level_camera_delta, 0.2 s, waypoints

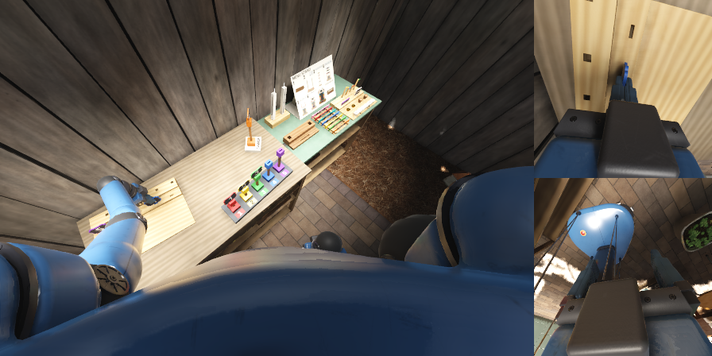R 186 793 82, 0 100 1, 99 0 14, 94. L -591 853 334, 15 98 10, 55 0 -84, 4. Base. Camera 1718, 0 88 48, 100 0 0

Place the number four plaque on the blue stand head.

R500500500 L504480501500500500496 B500500500
